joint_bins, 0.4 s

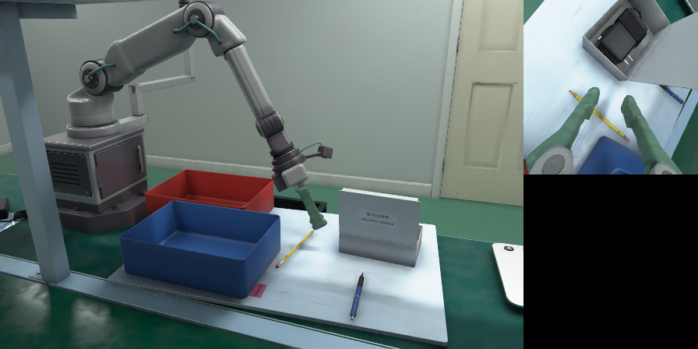R joints -1 62 91 59 -2 97, 560 -2 72, 47 -3 -88, 36 -91 22, 36. Camera 768 -794 456, -36 87 -33, 93 37 -3

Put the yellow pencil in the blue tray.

143 133 105 59 191 109 92
